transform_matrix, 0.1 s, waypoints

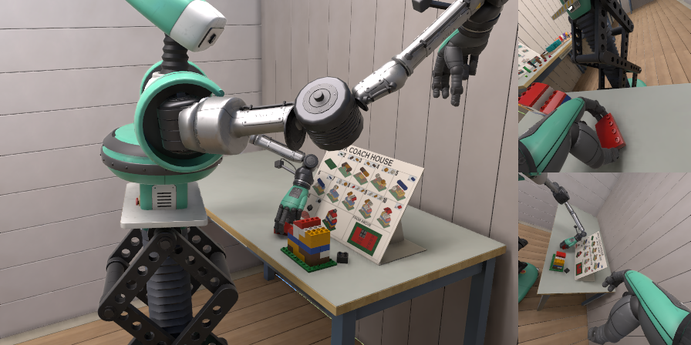R 525 -308 1286, 0 1 -100, 27 96 1, 77, tips 15 1 124, 24 93 125, 6 92 125, -10 40 66, -22 39 59. L 352 279 783, -14 11 -98, 60 80 0, 57, tips 15 -12 125, 24 -84 125, 7 -84 125, -10 -40 60, -21 -40 54. Base. Camera -20 -1161 1426, 19 94 -30, 98 -20 -1
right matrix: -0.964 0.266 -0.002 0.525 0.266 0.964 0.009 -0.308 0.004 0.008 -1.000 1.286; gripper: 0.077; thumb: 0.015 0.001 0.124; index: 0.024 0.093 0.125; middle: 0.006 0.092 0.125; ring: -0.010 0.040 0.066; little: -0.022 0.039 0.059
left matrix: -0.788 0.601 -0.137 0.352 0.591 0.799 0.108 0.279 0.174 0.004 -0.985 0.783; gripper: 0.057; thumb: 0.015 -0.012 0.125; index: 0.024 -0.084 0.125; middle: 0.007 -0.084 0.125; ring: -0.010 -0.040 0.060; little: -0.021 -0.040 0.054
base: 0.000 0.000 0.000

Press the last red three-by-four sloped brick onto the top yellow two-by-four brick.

right matrix: -0.965 0.263 -0.004 0.525 0.263 0.965 0.007 -0.308 0.006 0.006 -1.000 1.286; index: 0.024 0.094 0.125; little: -0.021 0.040 0.059
left matrix: -0.786 0.601 -0.144 0.353 0.592 0.799 0.107 0.277 0.179 -0.002 -0.984 0.850; gripper: 0.044; thumb: 0.016 -0.036 0.120; index: 0.023 -0.075 0.124; middle: 0.006 -0.069 0.122; ring: -0.010 -0.041 0.057; little: -0.021 -0.040 0.052
